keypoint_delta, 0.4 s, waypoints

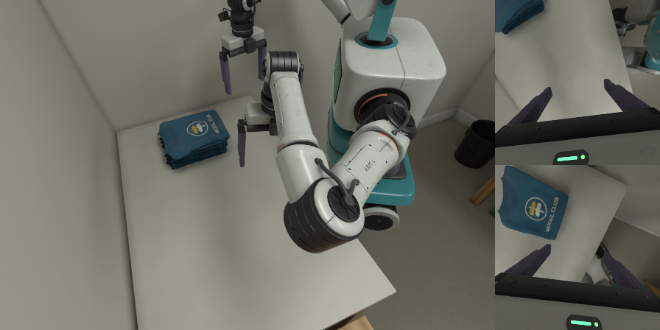R -36 495 816, -2 100 0, 81 2 58, 128. L 25 521 480, -10 100 -1, 99 10 13, 128. Base. Camera 747, -4 75 66, 100 6 0

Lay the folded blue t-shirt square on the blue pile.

R507496494504502500502498503 L508498480503498497503502501 B500500500
